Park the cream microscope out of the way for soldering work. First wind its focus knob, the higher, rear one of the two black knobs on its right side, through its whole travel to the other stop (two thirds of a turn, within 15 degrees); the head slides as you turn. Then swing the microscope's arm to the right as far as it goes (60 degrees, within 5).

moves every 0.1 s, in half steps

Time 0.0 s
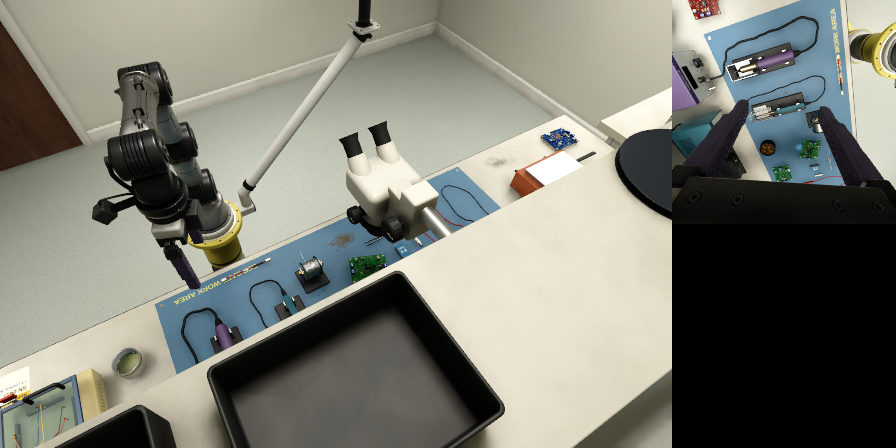C553 R438647343500600499487501599080e414605409

hold
R506500499499506496500
R518500496500514488500
R535498493499528474500
R553494489502544459500
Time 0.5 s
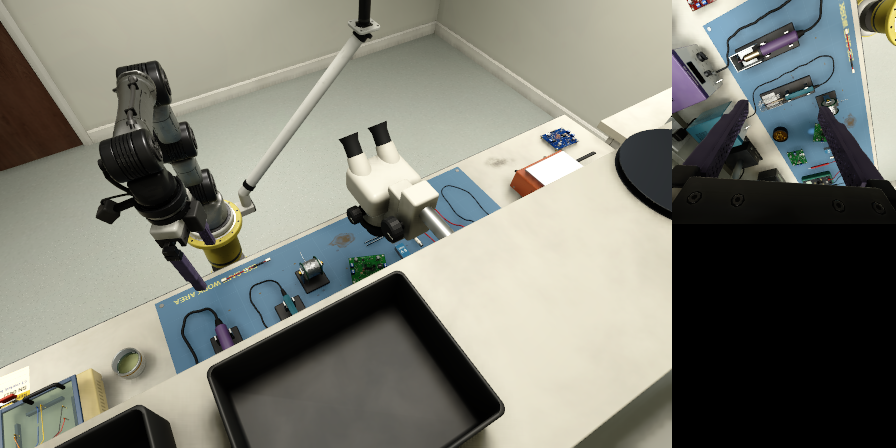C553 R444647342514599498503502600080e413605409

R567492486508556451500
R575490487516562448500
R575490489526564448500
R575490489535562450480
R576490491546562456500
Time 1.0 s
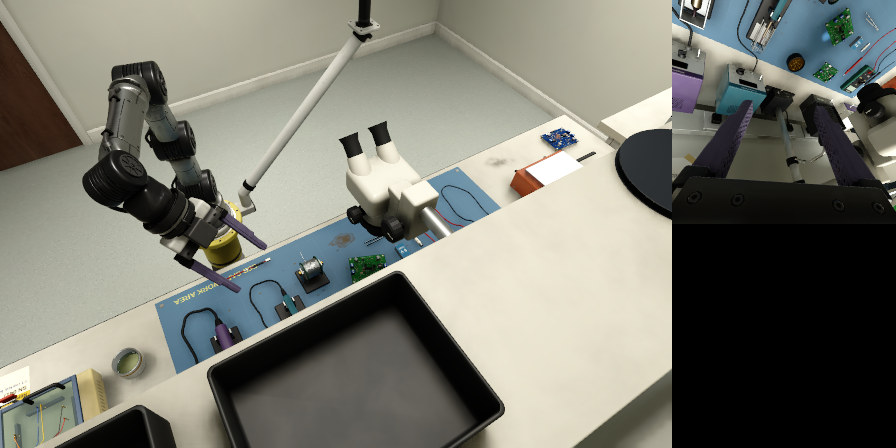C553 R464644338557582498552466578063e411605410

R576488493557560458500
R574488495566556462500
R573488497573550469500
R570488502581546475500
R566490505588542480500
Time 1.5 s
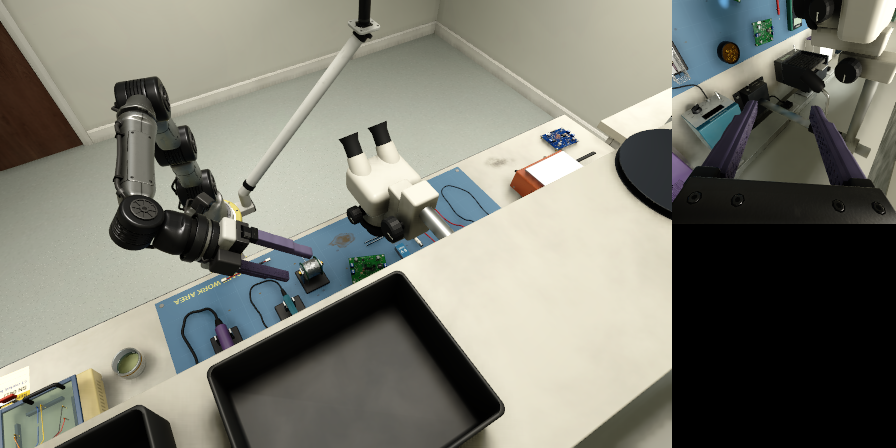C553 R484641338580558512558419505060e414607402

R562490506591536485500
R560490506592528489500
R555490509595522495500
R549490512596518499500
R548490515597512503500
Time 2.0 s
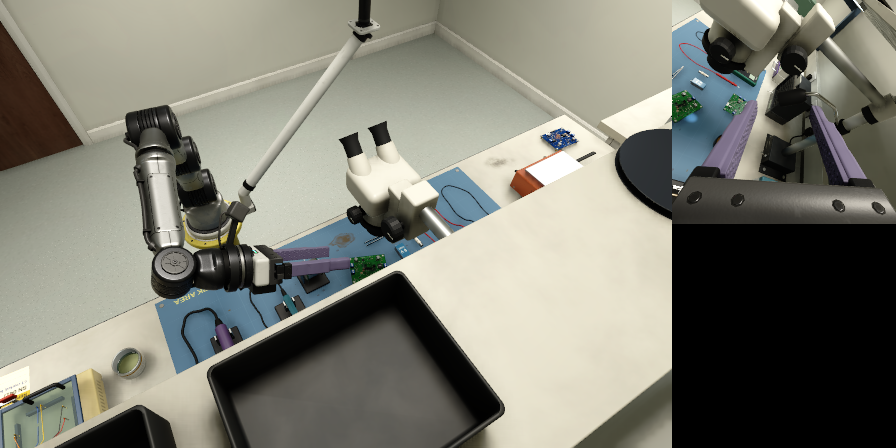C553 R500638340588533534546450427060e420613389

R544490515597508505500
R538492517595504505500
R532492518589498504500
R525492513572496504500
R516494509550496504500
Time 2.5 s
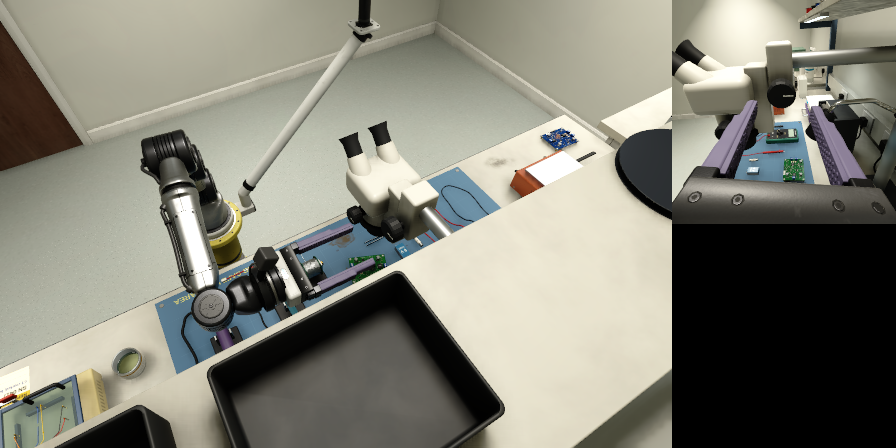C553 R509636345587503549547519414060e426620380

R507498505527498503500
hold
hold
R504500501
R521504514
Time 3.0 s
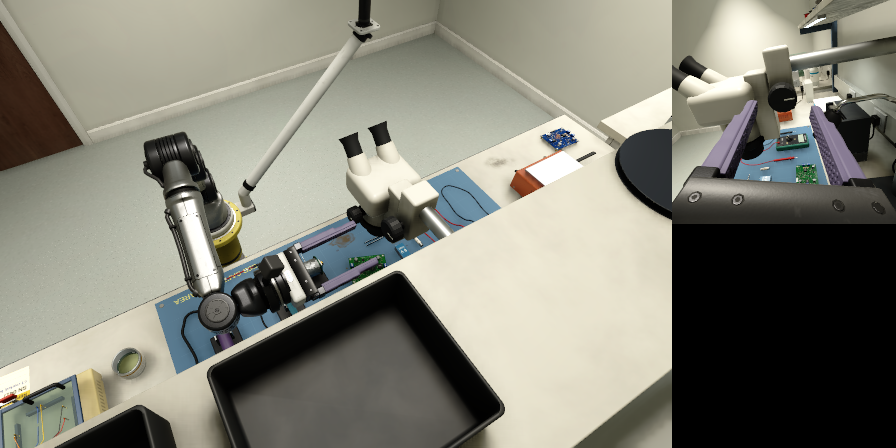C553 R510636345587500549547526416060e427620380

R538508527500502500500
R550506533
R554504532
R544504526
R530500516500500500496
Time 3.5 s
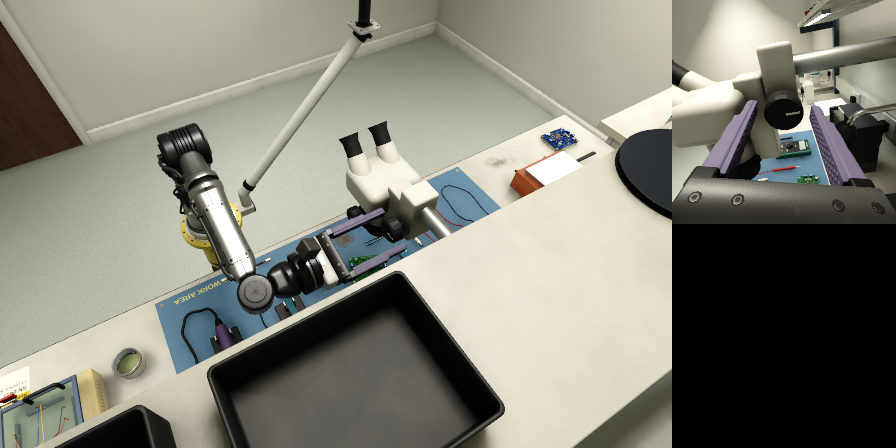C553 R523637353587500549547526416059e432619384

R516500509
R507500503
hold
R500500500500500500460
R500500500500500500460
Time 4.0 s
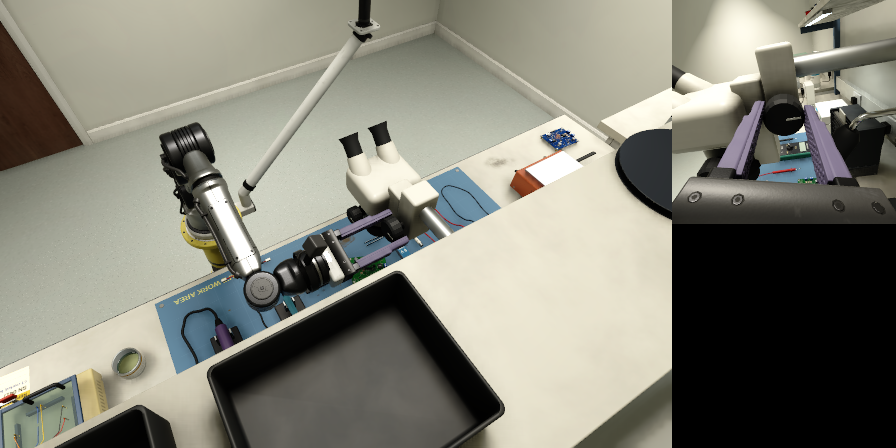C553 R524637354587500549547526416044e433619384

R502500500500500500460
R502500500500500500490
R502500500500500500490
R502500500500500500490
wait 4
R502500500477500486500
R502500500449500472500
R502500500426500460500
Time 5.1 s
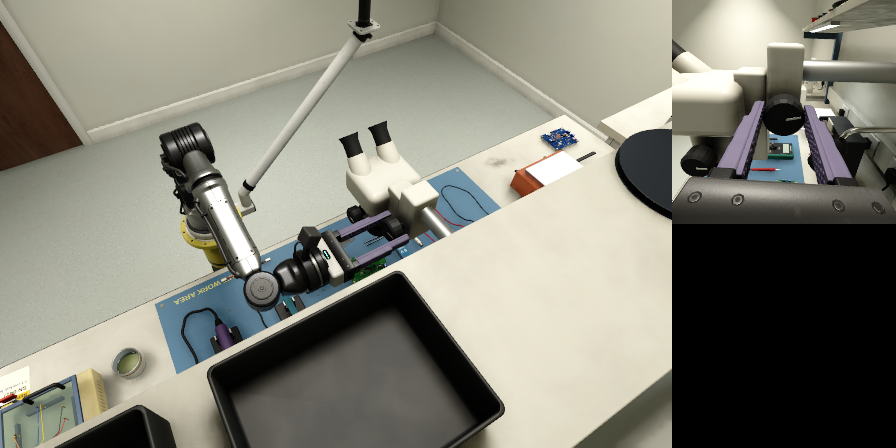C553 R524637354587500549549498413044e433620384

R502502500412500451500
R502502500406500448500
R502500500403500446500
R502500500403500446500
R502500500403500446500
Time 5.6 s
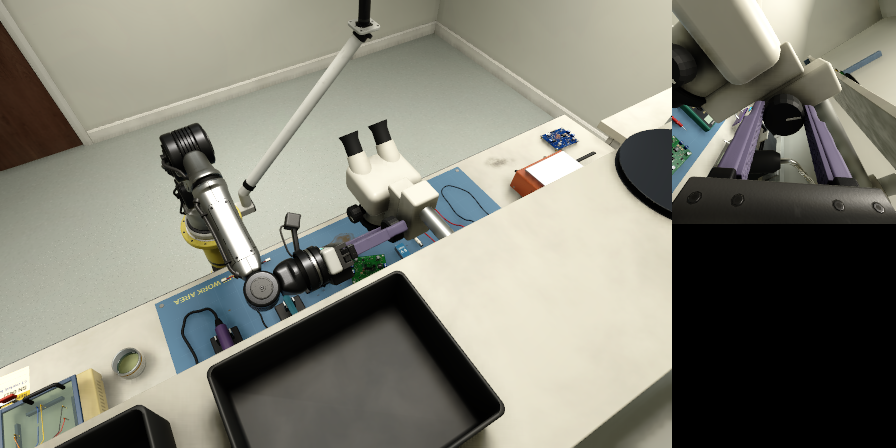C553 R524637354587500549525414455044e433620384

R502500500403500446500
R502500500403500446500
R502500500403500446500
R502500500403500446500
R502498500403500446500
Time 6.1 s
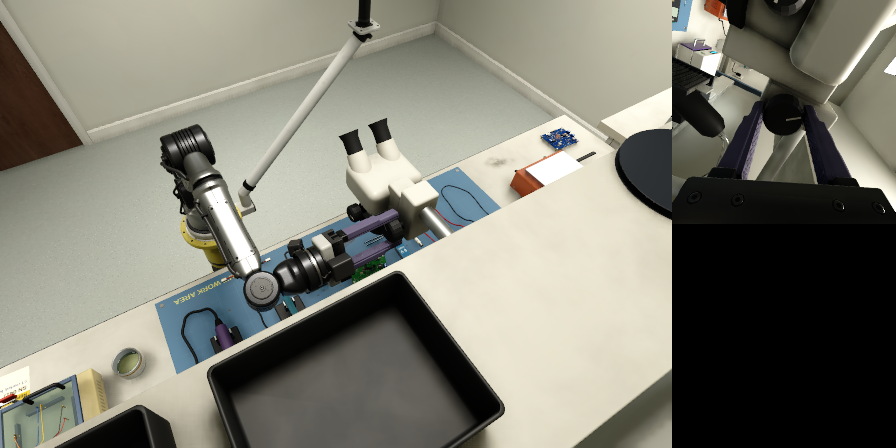C553 R524637354587500549477412541044e433621385

R502498500403500446500
R502498500403500446500
R502498500403500446500
R502498500403500446500
R502498500403500446500e500496500
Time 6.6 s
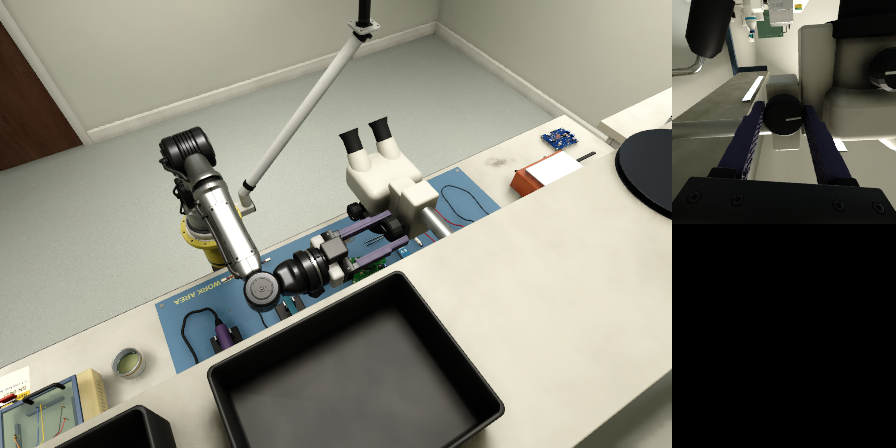C553 R524637354587500549451495587044e433622385

R502498500406500448500
R502498500412500451500
R502498500426500460500
R500498500443500469500
R500498502461500479500
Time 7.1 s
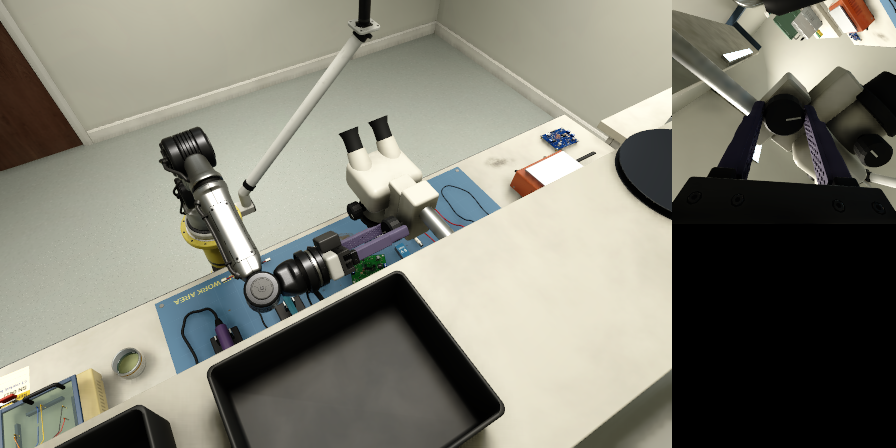C553 R524637354587500549464566565044e433622385

R500498502479500488500
R500498502491500494500
hold
hold
R500498502495500497516
hold
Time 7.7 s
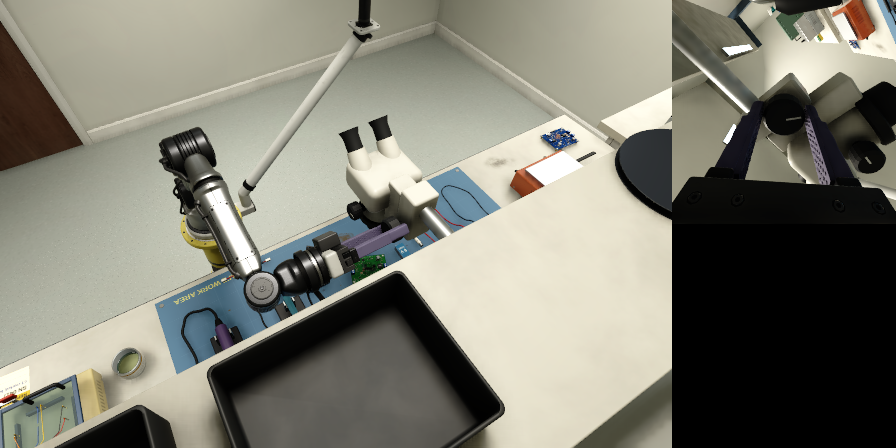C553 R524637354587500549466571561053e433622385

hold
hold
R498500498
R486500493
R473496487495502503500
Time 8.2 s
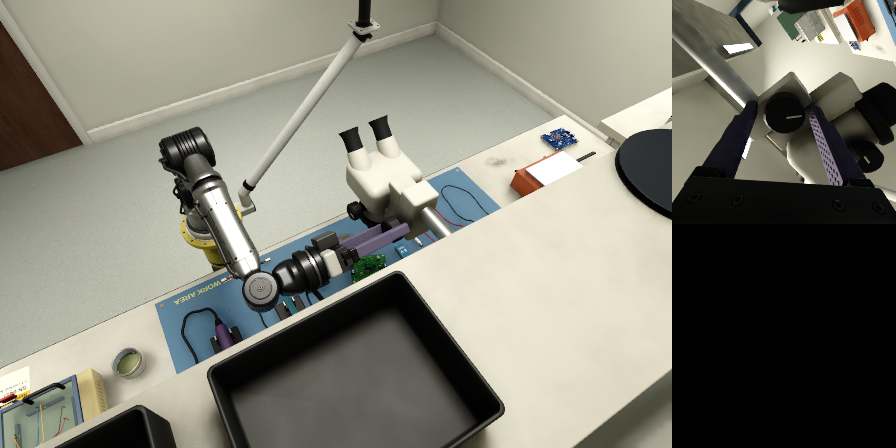C553 R523637354587500549467572560060e432622385

R456480485477504509500
R446462487458506513500
R463448497444506518500
R488440511439508521460
R510438520437508519460
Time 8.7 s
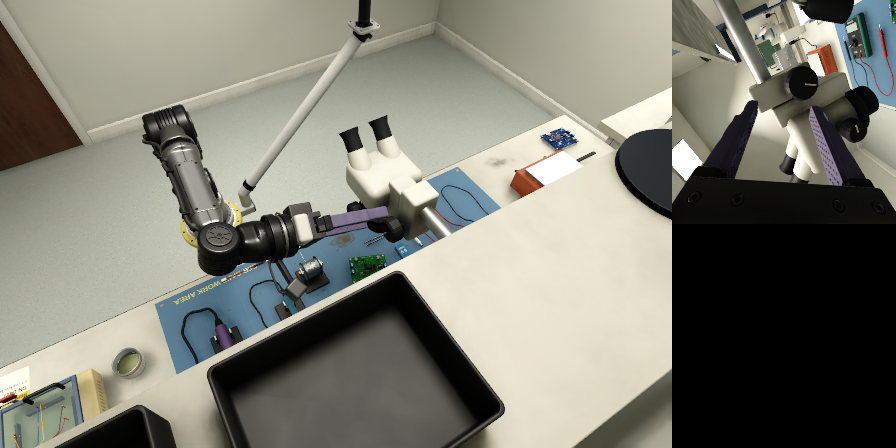C553 R514626352588530537458586530053e425614393

R528438527437508519460
R545440532437508521462
R558446533437508519500
R570460535439508519500
R579476535439510519500
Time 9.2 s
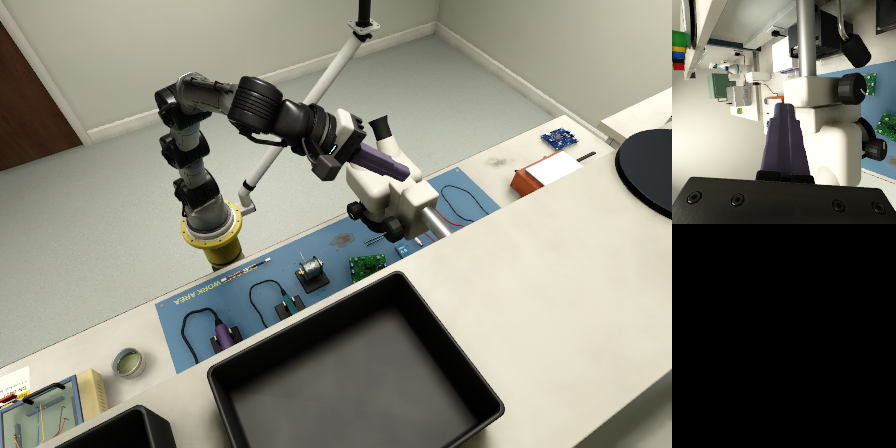C553 R527611361581559503443580481000e432610404

R578506531439510519500
R570532522439508519500
R547550511442508518500
R525560501450506514500
R507548496465504509500
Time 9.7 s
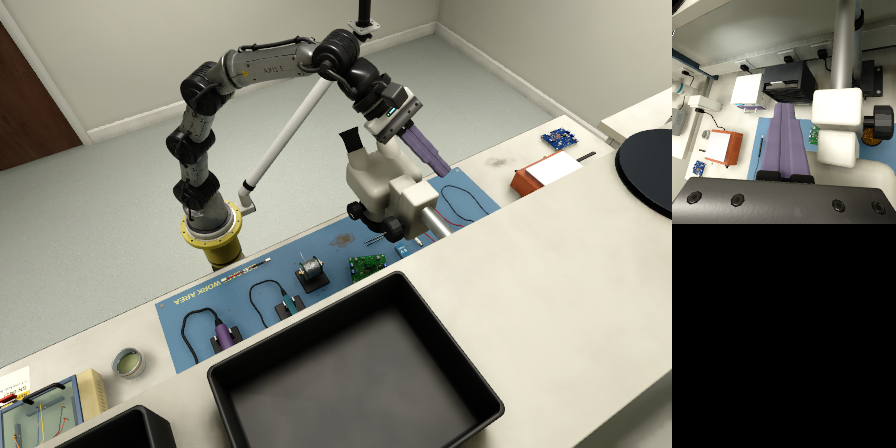C553 R543619366569562463429549450000e438610416

R501532494481502506500
R497514495491502504500
hold
hold
R500500500
R498500498
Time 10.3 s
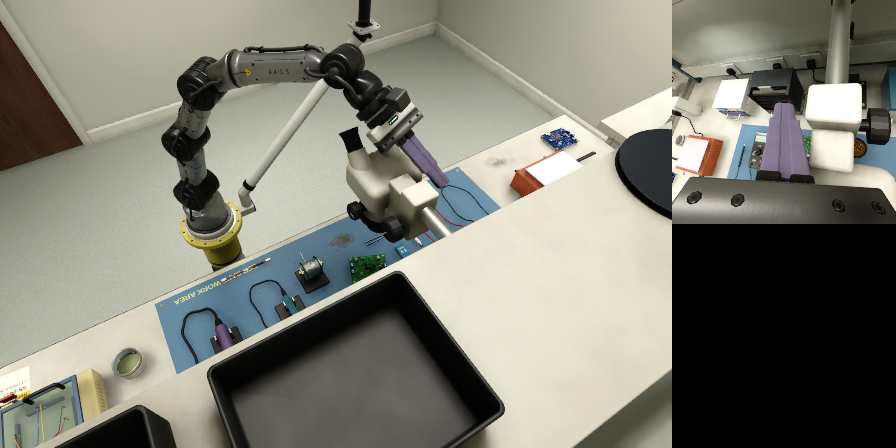C553 R543624365567560456427542446000e437610418

R491500496
R482500490
R470500482500502500500
R458500474500506500500
R438502458500510500500
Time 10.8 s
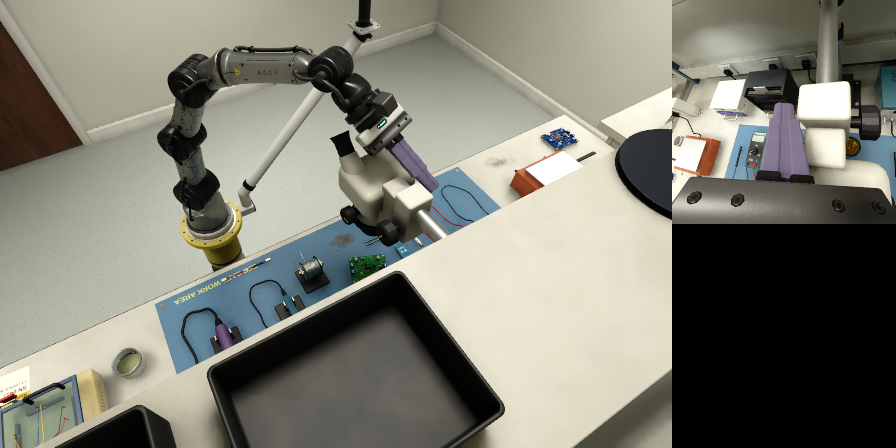C553 R537624362566560455426543448000e432608418

R428502445500512500500
R421502434498514500500
R420502431498514500500
R424502426498514498500
R429502425498514498500
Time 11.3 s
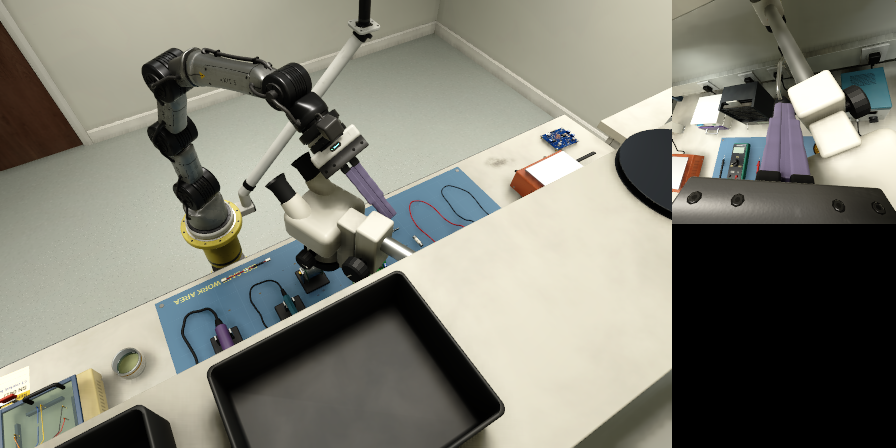C553 R518623346562558448421543456000e421606419

R434502420498514500500
R440502416498514500500
R448502415498514498500
R456500415498514498500
R465500421496514499500
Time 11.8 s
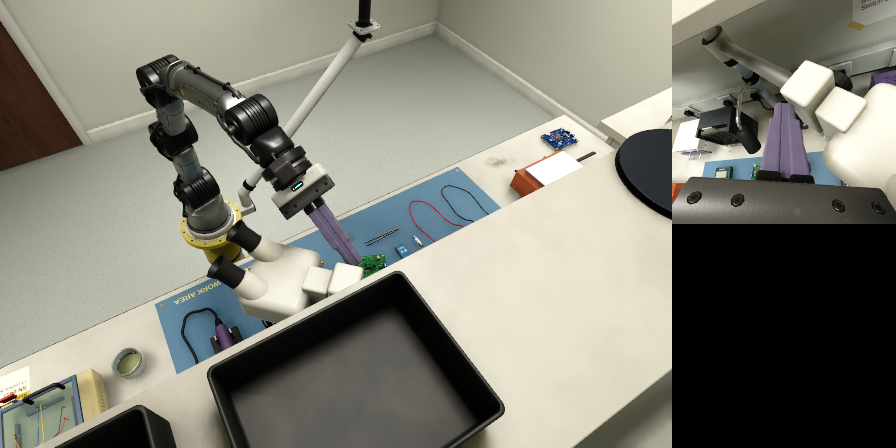C553 R504624325557556440418544464000e420606414

R474500432496512499500
R481500447
R485500456498506500500
R492500469498506500500
R494500479
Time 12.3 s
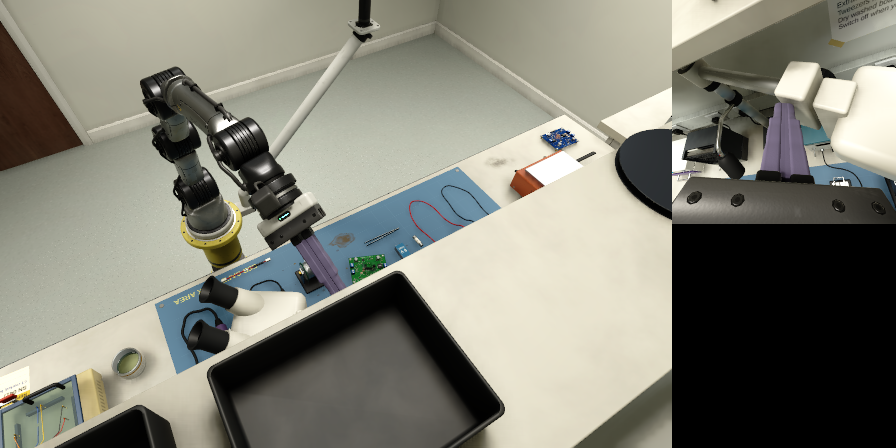C553 R501624313554555436416545468000e423608408

hold
hold
hold
R492496512
R486490531498502500540
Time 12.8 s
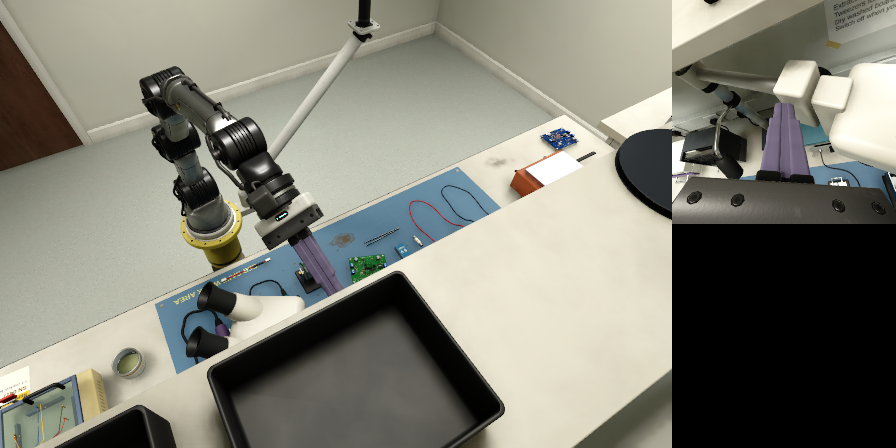C553 R499623314553554435416544469000e423608409

R483480555500502500540
R475474566500500500540
R467466570500500500540
R465464566500500500540
R463462561500500500536
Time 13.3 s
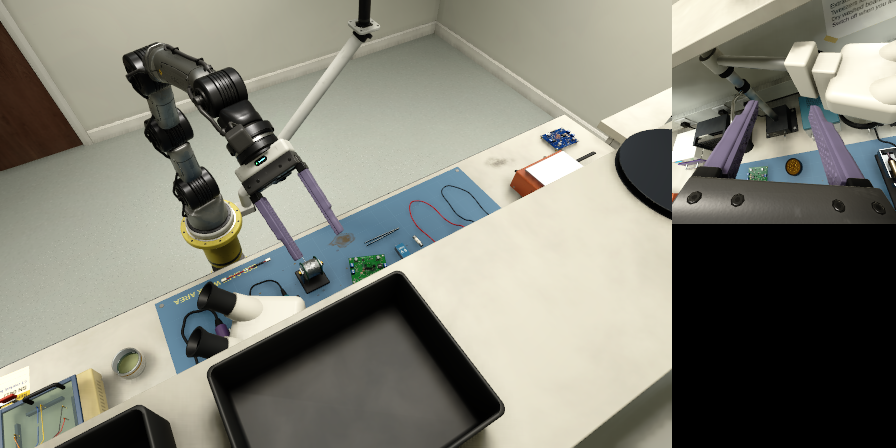C553 R491615332553554434416545469065e413604423

R464462552
R471470539
R482482524
R492492510
hold
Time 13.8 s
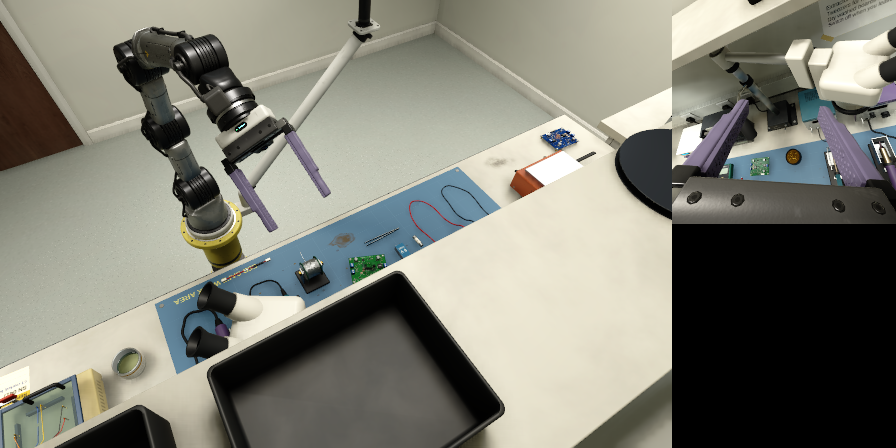C553 R486609339553554435416545469080e407604429

hold
hold
hold
hold
hold
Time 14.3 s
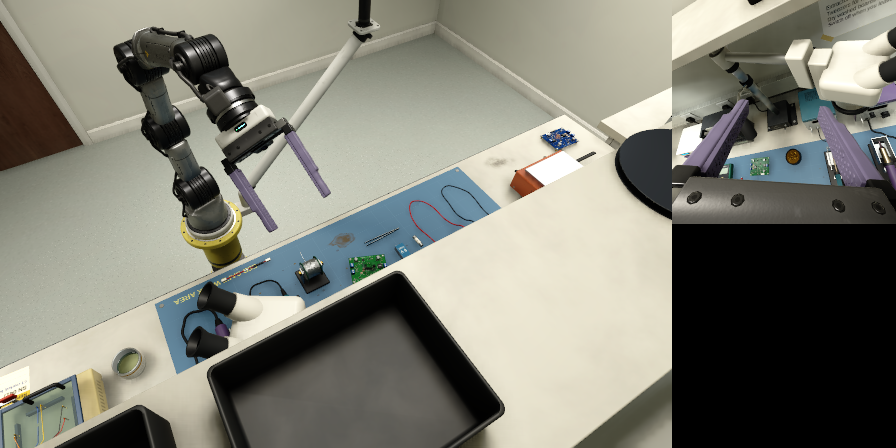C553 R486609339553554435416545469080e407604429

hold
hold
hold
hold
hold
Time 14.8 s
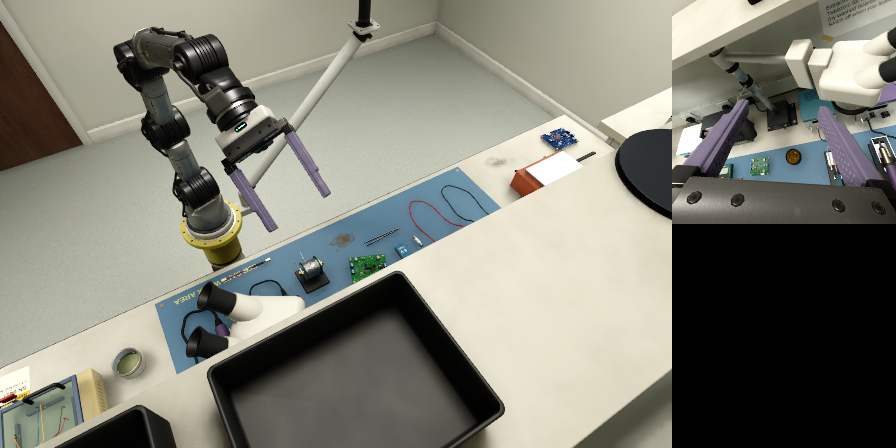C553 R486609339553554435416545469080e407604429

done
